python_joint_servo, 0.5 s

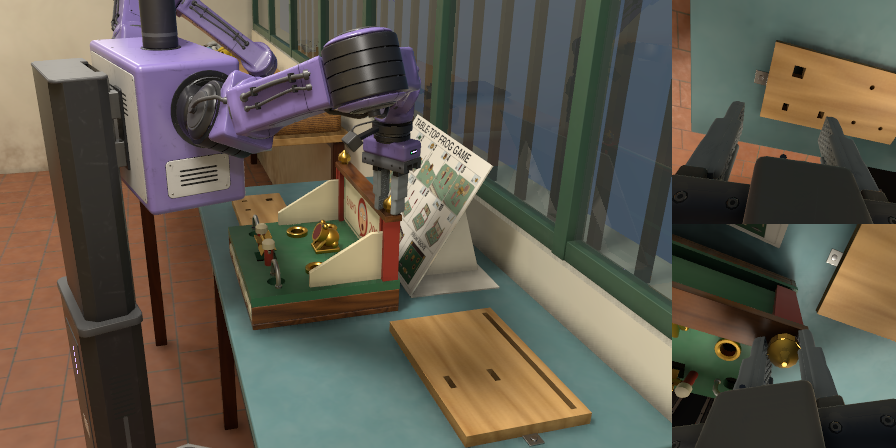R joints 155 66 26 135 -49 -88 63, 364 -262 217, 0 0 -100, 27 -96 0, 27. L joints 165 49 -6 123 -47 -60 31, 401 369 171, 0 0 -100, -20 -98 0, 69. Torso joints 788. Base. Camera -299 -1202 653, 47 80 -38, 86 -50 0
right.servo_j([2.713, 1.151, 0.446, 2.363, -0.862, -1.535, 1.108])
right.gripper.move(0.027)
left.servo_j([2.883, 0.861, -0.104, 2.140, -0.820, -1.055, 0.548])
left.gripper.move(0.069)
torso.move(0.788)
base.move(0.000, 0.000, 0.000)

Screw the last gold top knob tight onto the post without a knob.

right.servo_j([2.819, 0.986, 0.321, 2.358, -0.813, -1.364, 2.213])
right.gripper.move(0.024)
left.servo_j([2.886, 0.862, -0.105, 2.140, -0.818, -1.058, 0.546])
torso.move(0.787)
